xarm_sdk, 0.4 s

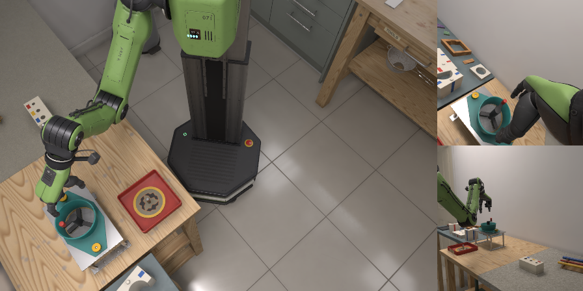R 599 -279 271, 0 0 -100, 90 -43 0, 54, tips 16 0 125, 15 94 126, 7 44 71, -10 42 62. Base. Camera 807 160 1166, -43 -7 -90, -16 99 -1
arm.set_servo_cartesian([598.5, -279.2, 270.6, 179.8, 0.0, 64.7])
arm.set_gripper_position(476)
arm.move_thumb(15.7, -0.1, 124.6)
arm.move_index(15.5, 93.5, 125.8)
arm.move_middle(6.7, 43.7, 70.9)
arm.move_ring(-9.9, 41.8, 62.2)
base.move(0.0, 0.0, 0.0)

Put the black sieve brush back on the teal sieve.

arm.set_servo_cartesian([593.0, -276.2, 273.5, 179.9, -0.3, 64.9])
arm.set_gripper_position(482)
arm.move_thumb(14.7, -1.2, 124.6)
arm.move_index(15.6, 94.0, 125.7)
arm.move_middle(5.7, 43.5, 74.0)
arm.move_ring(-9.9, 39.8, 66.2)
